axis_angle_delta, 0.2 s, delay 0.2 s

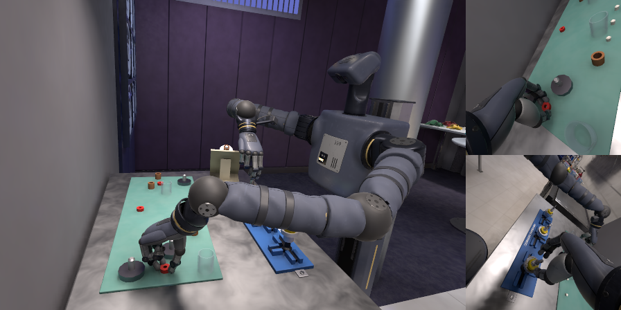R 403 -28 980, 1 0 -100, 13 99 0, 28, tips 15 25 125, 24 68 126, 7 68 125, -10 41 61, -22 40 55. L 715 237 881, 0 0 -100, -71 71 0, 15, tips 15 -32 124, 23 -62 125, 6 -63 125, -10 -40 61, -21 -39 56. Base. Camera 777 749 1281, -35 -90 -27, -94 34 8

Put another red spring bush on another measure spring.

right position: 2.5 -2.1 3.6; rotation: 0.01 0.03 -1.00 9.1; gripper: 3.0; thumb: 0.0 -0.1 0.0; index: 0.0 0.1 0.0; middle: 0.0 0.1 0.0; ring: 0.0 0.0 0.3; little: 0.1 -0.1 0.3
left position: -3.7 0.1 5.1; rotation: 0.00 0.03 -1.00 1.0; gripper: 0.0; thumb: 0.1 -0.7 -0.2; index: 0.0 0.2 -0.1; middle: 0.0 0.3 -0.1; ring: 0.0 0.0 -0.3; little: 0.0 -0.1 -0.3
base: 0.0 0.0 0.0
